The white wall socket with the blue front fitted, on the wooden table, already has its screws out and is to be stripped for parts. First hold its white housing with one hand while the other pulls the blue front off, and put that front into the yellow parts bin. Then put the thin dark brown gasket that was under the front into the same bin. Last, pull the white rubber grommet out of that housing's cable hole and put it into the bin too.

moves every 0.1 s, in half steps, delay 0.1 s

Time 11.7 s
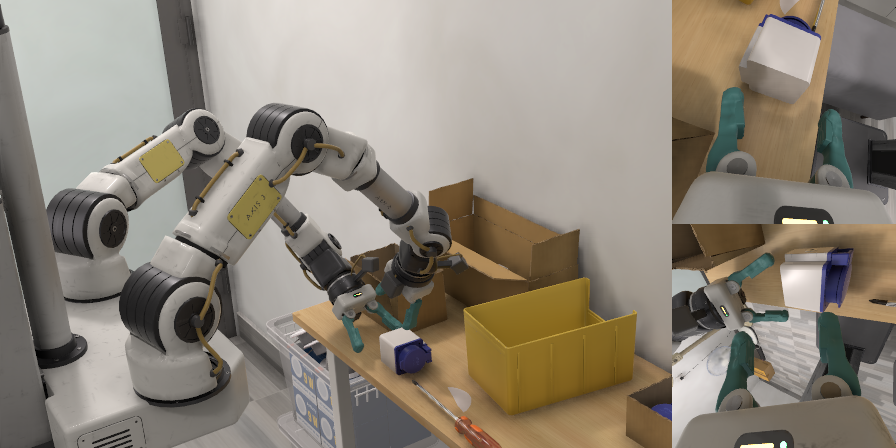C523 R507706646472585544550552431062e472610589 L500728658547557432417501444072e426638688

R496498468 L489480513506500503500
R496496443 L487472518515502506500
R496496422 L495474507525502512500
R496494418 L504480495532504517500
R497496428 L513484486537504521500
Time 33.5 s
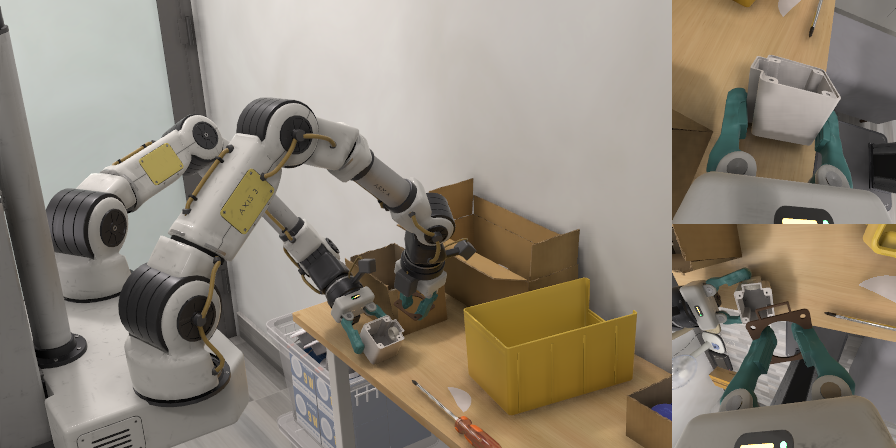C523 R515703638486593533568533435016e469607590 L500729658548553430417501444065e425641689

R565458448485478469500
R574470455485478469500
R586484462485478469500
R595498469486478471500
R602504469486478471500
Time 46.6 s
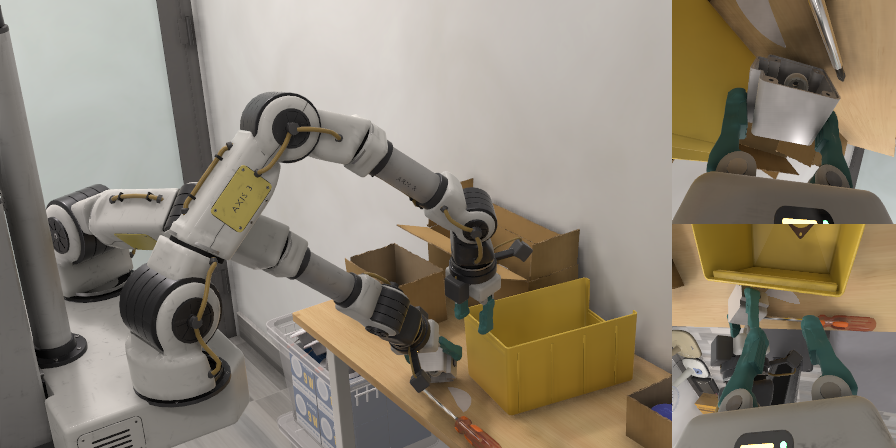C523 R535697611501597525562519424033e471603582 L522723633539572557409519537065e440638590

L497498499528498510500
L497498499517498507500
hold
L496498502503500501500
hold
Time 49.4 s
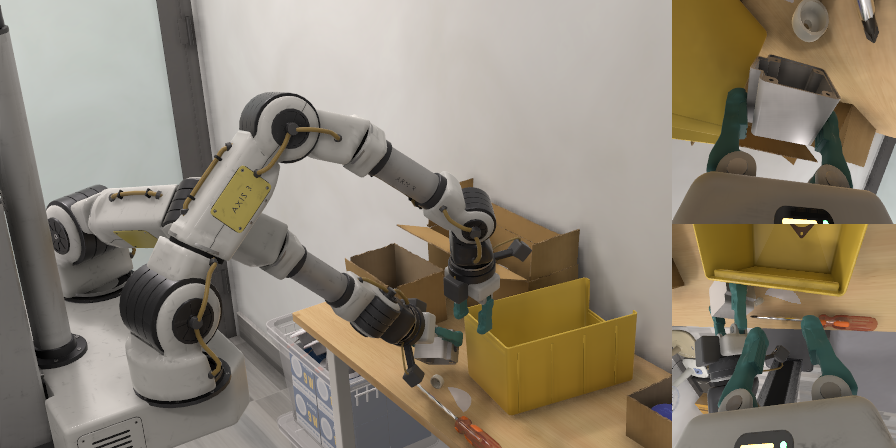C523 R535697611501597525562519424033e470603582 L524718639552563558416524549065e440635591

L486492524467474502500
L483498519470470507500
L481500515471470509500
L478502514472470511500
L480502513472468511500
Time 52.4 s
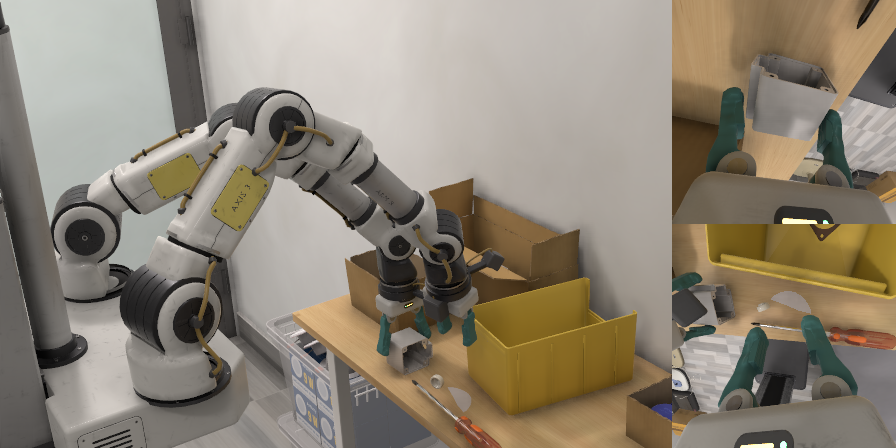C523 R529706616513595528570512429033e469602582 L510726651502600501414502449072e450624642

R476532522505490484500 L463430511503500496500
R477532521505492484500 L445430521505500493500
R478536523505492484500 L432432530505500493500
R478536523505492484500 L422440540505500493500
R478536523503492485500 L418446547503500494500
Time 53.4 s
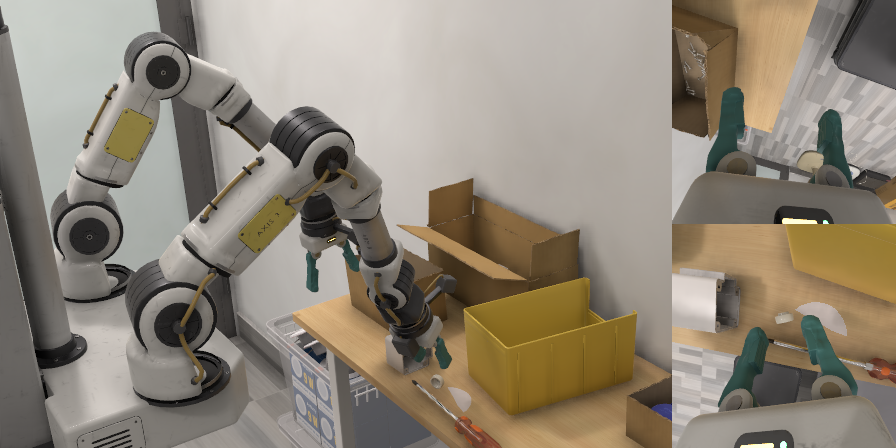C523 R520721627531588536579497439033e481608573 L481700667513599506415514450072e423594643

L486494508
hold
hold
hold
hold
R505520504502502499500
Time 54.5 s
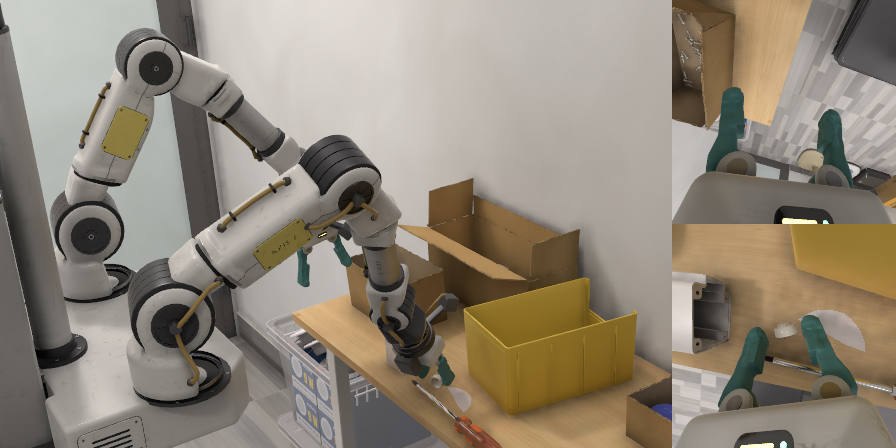C523 R522731629532587537577498437033e488618571 L478699668512599506415513450072e420592644

R501518502e511520503
Re504510503
hold
hold
hold
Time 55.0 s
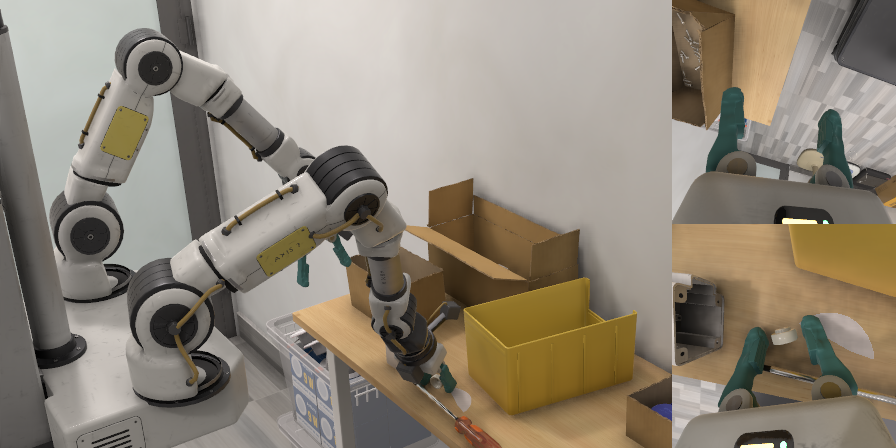C523 R522734629533586538577498436033e490622572 L478699668512599506415513450072e420592644

R500500500500500500480
hold
hold
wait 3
R497500499500500500492
R497500499500500500496
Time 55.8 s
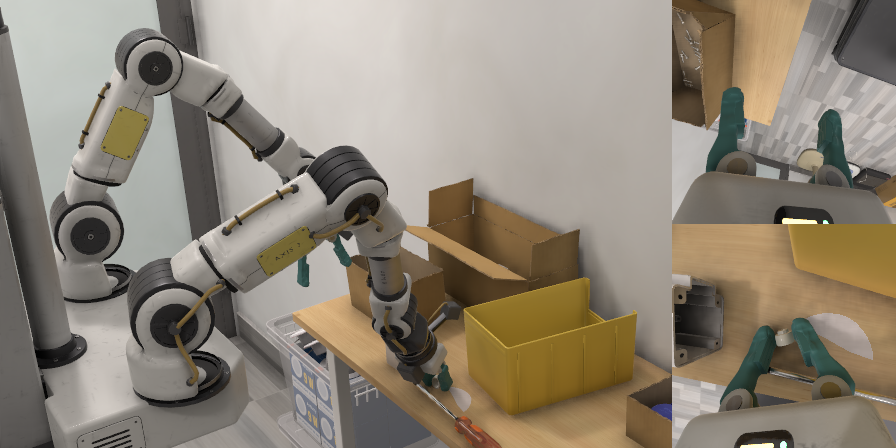C523 R522734630533587538577498436015e491622572 L478699668512599506415513450072e420592644

hold
R497498499500500500493
R496486497500500500493
R493466492500500500497
R495442487497498499500
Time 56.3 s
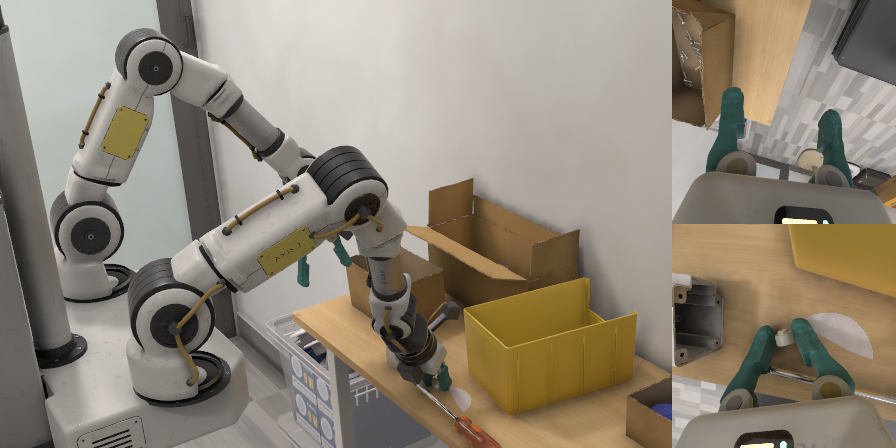C523 R522734629533587538577498436015e490622571 L478699668512599506415513450072e420592644

R501428481493496499500
R513416477489492501500
R527404474487490500500
R533394473487488500500
R539388472484488500500
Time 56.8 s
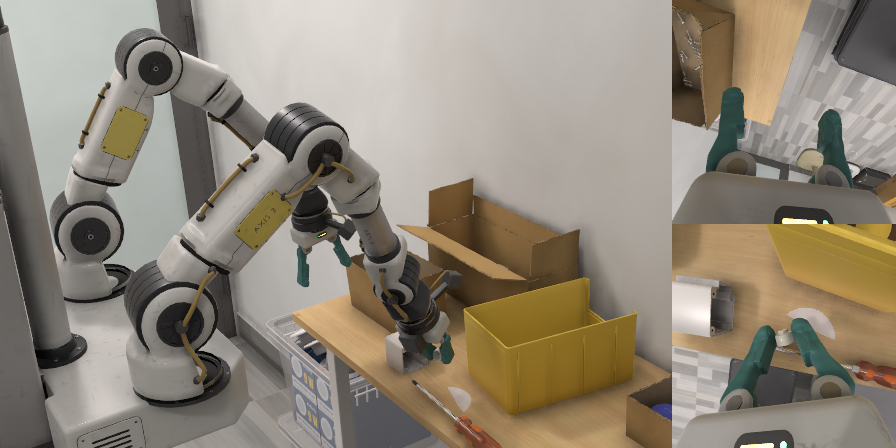C523 R524717625531589534580495440014e477605576 L478699668512599506415513450072e420592644

R553402476479488500500
R575424484477486499500
R597456495475482500500
R609486504475482500500
R602504508477484499500
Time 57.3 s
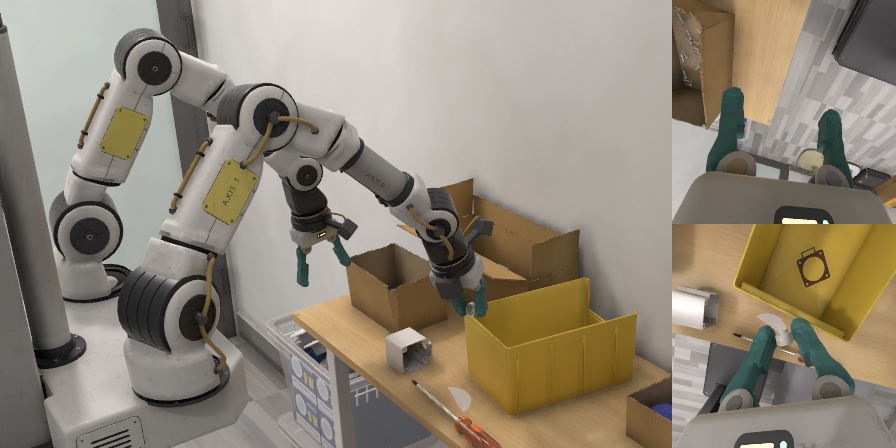C523 R539697620527593523587486452014e465602587 L478699668512599506415514450072e420592644

R587508509481486499500
R557506505487490498500
R527502504
hold
hold
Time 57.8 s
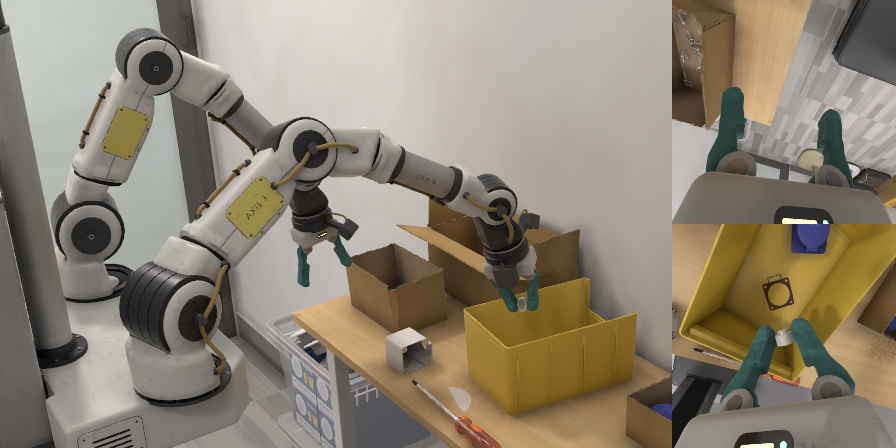C523 R557698622525596512591481463014e475616593 L478699668512599506415514450072e420592644

hold
hold
hold
R501498497
hold
hold
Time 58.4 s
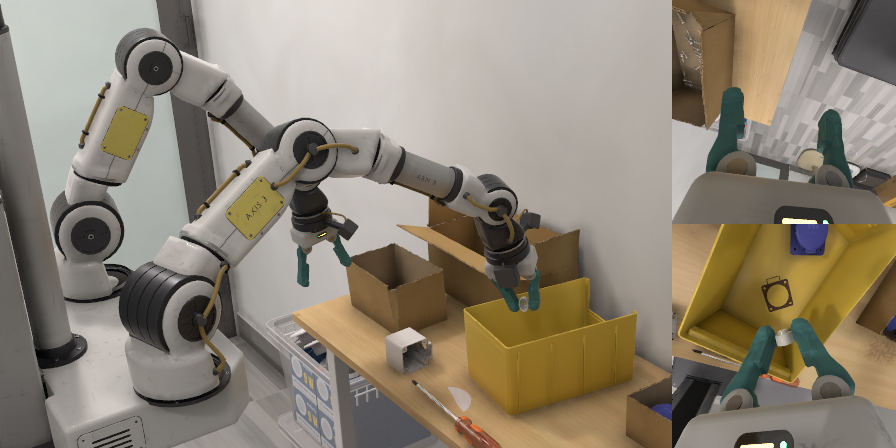C523 R557698622526596512591480463014e475616593 L478699668512599506415513450072e420592644

hold
R500526500
R503556501499500503500
R506584503498500505500
R509594504498500505500
R508596502497500504500
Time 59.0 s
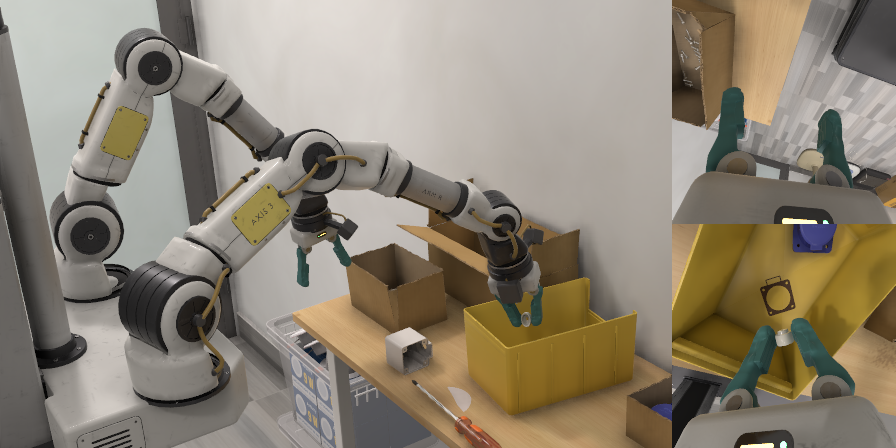C523 R558707623524596512591482463014e479623594 L478699668512599506415514450072e420592644

R505588502499500503500
R504570503499500503500
R504554503
R502546504498500501500
R503538501
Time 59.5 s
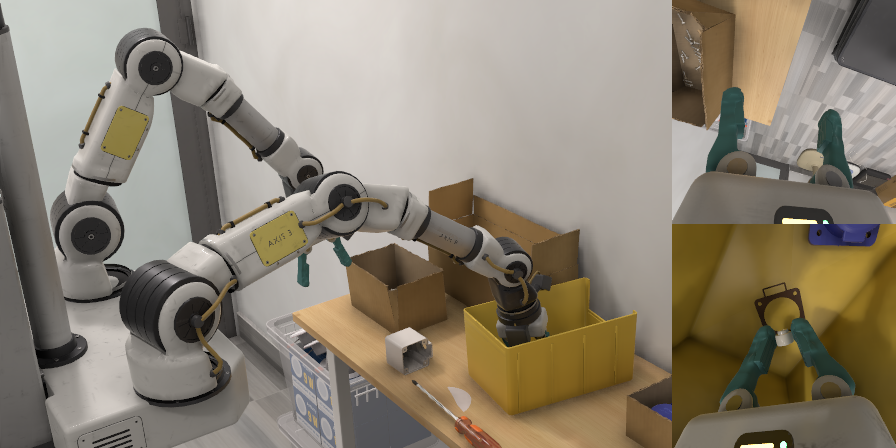C523 R560727623520597510592484463014e484638595 L478699668512599506415514450072e420592644

R500524500
R499508498
R497500499501500502500
hold
R497498499500500500500
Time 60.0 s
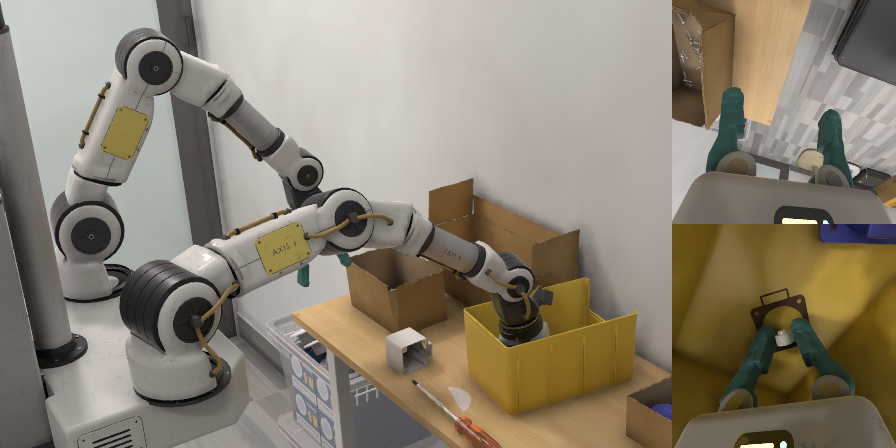C523 R561733624520598509592485463014e486644595 L478699668512599506415514450072e420592644

hold
R497496499500500500520
hold
R499498498
hold
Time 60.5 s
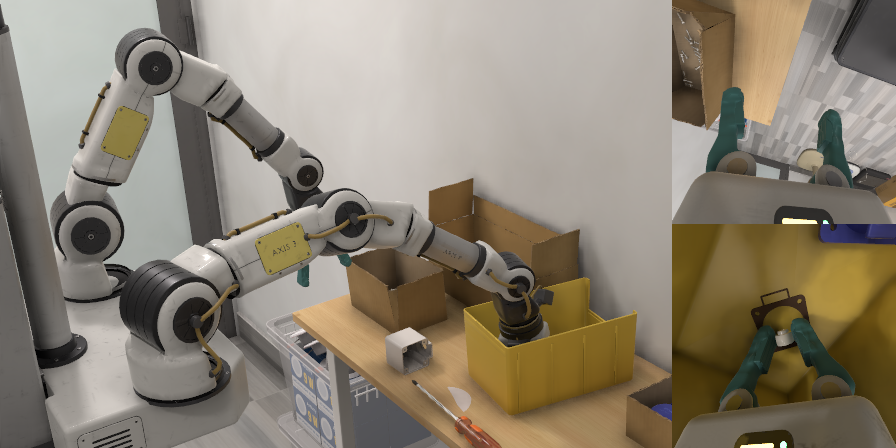C523 R561733624520598510592485463016e486644595 L478699668512599506415513450072e420592644

hold
hold
R496498500
R495480498501500497500
R492458498
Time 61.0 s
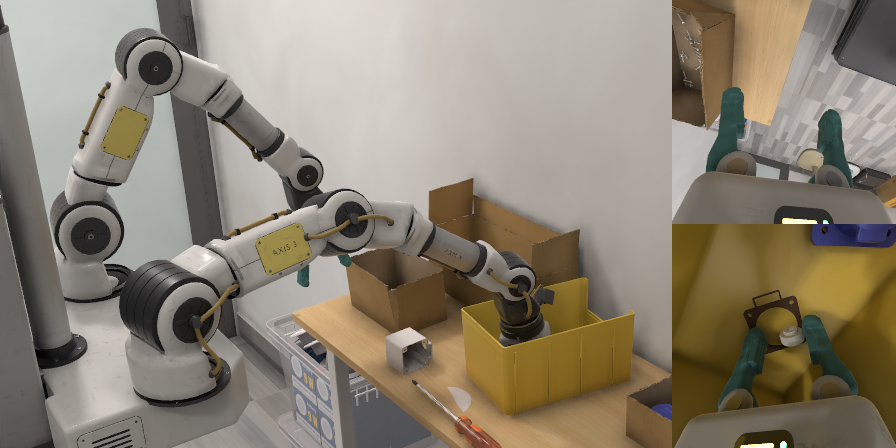C523 R561732624520598510592485463035e486644595 L478699668512599506415513450072e420592644

R492436498503500496500
R491426496501500497500
R491414496502500495500
R488402495
R482394492503500496500
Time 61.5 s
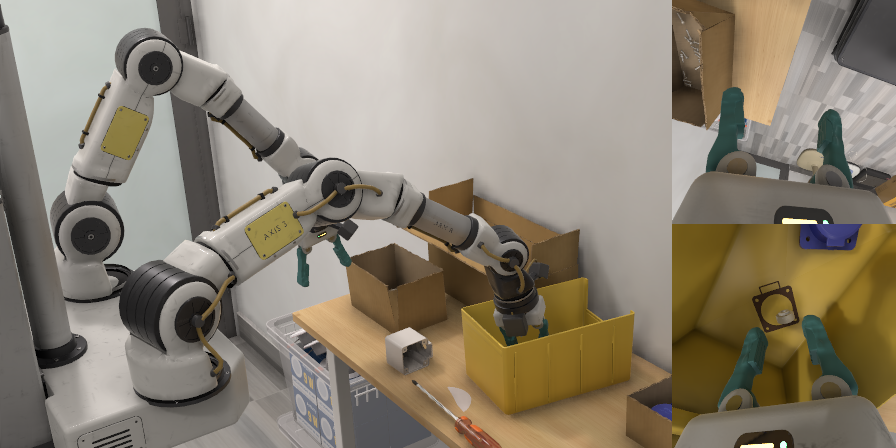C523 R559718623523597511591483463034e482630595 L478699668512599506415513450072e420592644

R474394487503500496500
R455408477
R436426466501500497500
R419448455
R412462452
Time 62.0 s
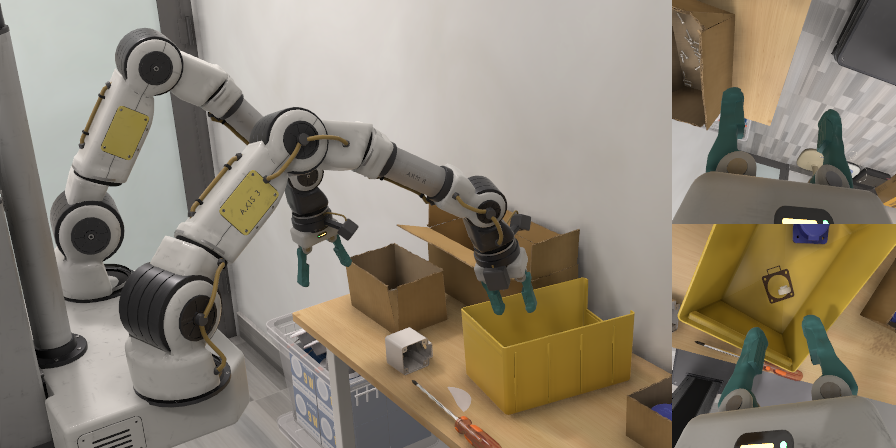C523 R551696619526596513591480463034e471610592 L478699668512599506415513450072e420592644

R422474458
R440482469
R464490481
hold
hold
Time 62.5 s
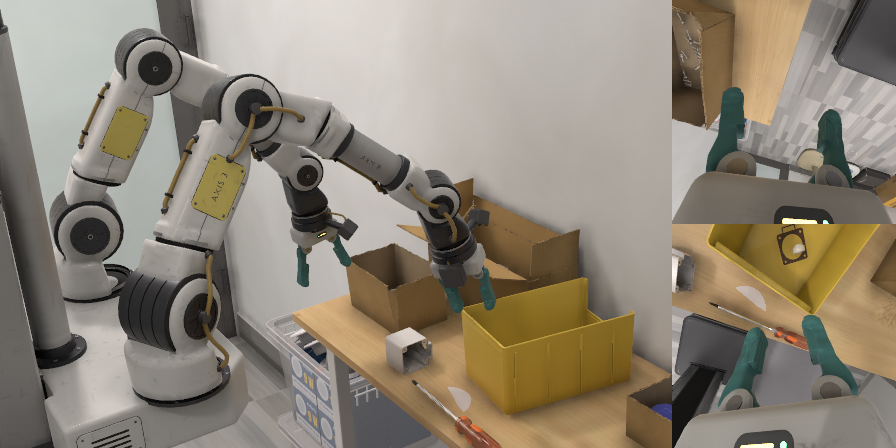C523 R535690610527595513590480463034e459597584 L478699668512599506415513450072e420592644

hold
hold
hold
hold
hold
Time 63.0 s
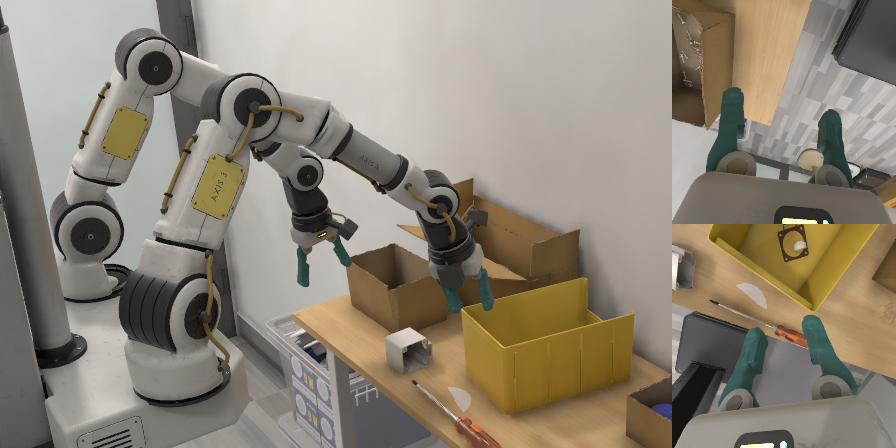C523 R535690610526596513591480463034e459597584 L478699668512599506415513450072e420592644

hold
hold
hold
hold
hold
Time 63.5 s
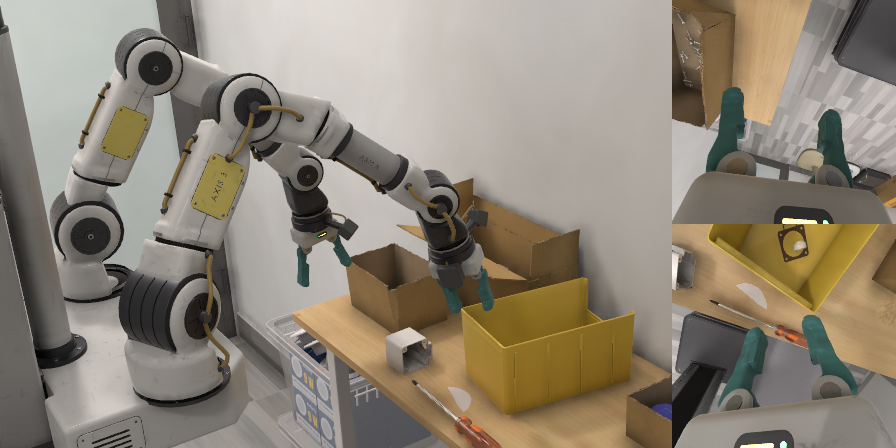C523 R535690610526596513591480463034e459597584 L478699668512599506415513450072e420592644

done
